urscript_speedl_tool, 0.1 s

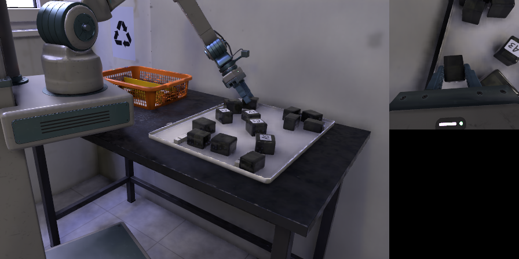R 215 336 1139, 59 77 -25, -39 0 -92, 42. Base. Camera 379, 1 38 92, 100 -3 0

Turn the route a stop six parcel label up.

speedl(in_tool([0.071, 0.019, -0.057, -0.23, -0.64, 0.38]), a=5)
rq_move(165)
set_base([0.000, 0.000, 0.00])
